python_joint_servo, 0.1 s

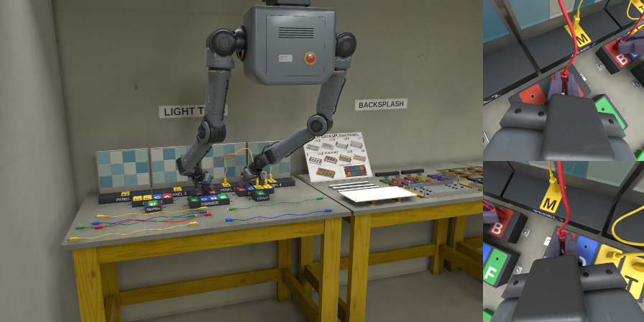R joints 9 -3 -45 53 7 -19 11, 471 62 57, 59 35 -73, 51 -86 0, 12. L joints 3 4 22 53 -49 -19 -29, 471 240 57, 58 -49 -65, -64 -77 0, 12. Torso joints 754. Base. Camera -1344 529 595, 95 -24 -21, -25 -97 -2
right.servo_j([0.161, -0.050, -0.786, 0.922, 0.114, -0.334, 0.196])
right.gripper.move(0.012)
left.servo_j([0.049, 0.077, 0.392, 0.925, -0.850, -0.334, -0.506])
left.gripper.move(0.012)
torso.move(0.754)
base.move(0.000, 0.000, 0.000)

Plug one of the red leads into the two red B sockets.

right.servo_j([0.167, -0.059, -0.786, 0.889, 0.110, -0.350, 0.196])
right.gripper.move(0.000)
left.servo_j([0.041, 0.073, 0.384, 0.923, -0.817, -0.353, -0.512])
left.gripper.move(0.000)
torso.move(0.752)
